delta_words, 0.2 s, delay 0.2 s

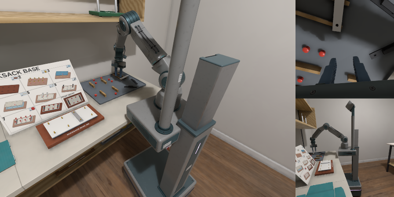R -212 510 1076, -4 99 -11, 93 0 -36, 34. Base. Camera 593, 5 56 83, 100 -8 0

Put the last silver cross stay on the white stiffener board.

R right 27 down 9 away 84 tipnear 1 cw 12 tipleft 1 B500500500
